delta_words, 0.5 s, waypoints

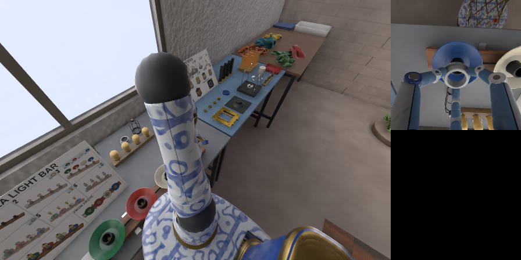R -29 657 453, 0 100 2, -91 1 -41, 45, tips 0 -28 145, 27 17 147, -27 15 146. Base. Camera 1601, 0 76 65, 100 0 0

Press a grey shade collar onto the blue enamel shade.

R down 9 near 5 tipnear 1 close 15t500520492i472482485m527485486 B500500500
